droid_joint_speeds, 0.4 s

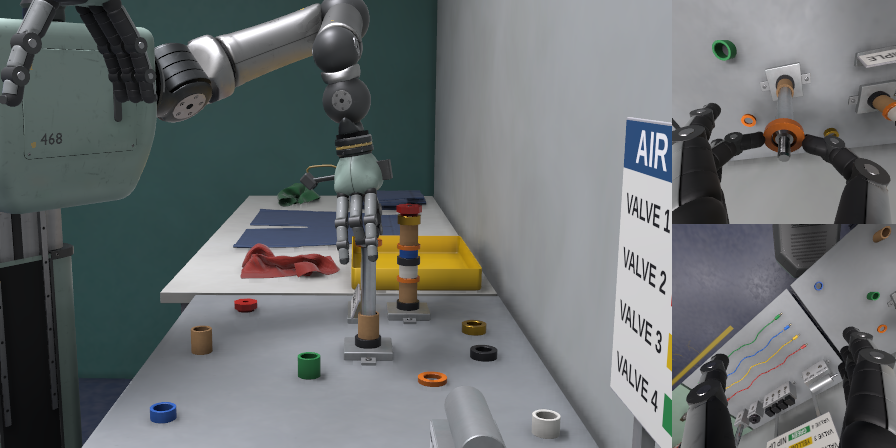R joints -21 147 52 110 -81 53 61, 433 -219 438, 0 0 -100, 0 100 0, 126, tips 0 -75 145, 23 74 147, 0 74 147, -23 74 147. L joints 134 60 -133 132 -73 3 87, 435 318 185, 16 6 -99, -35 94 0, 38, tips 0 28 129, 23 -77 145, 0 -27 131, -23 -78 145. Torso joints 707. Base. Camera 1152 -734 445, -59 79 -18, 80 60 0

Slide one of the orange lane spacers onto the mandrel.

[0.00, 0.00, 0.00, 0.00, 0.00, 0.00, 0.00, 0.00, 0.000, 0.000, 0.000, 0.000, 0.000, 0.000, 0.000, 0.000, 0.000, 0.000, 0.000, 0.000, -0.13, 0.00, -0.07, 0.36, 0.03, -0.82, 0.34, 0.82, 0.000, 0.000, 0.000, 0.000, 0.000, 0.000, 0.000, 0.000, 0.000, 0.000, 0.000, 0.000, 0.000, 0.000, 0.000, 0.000]
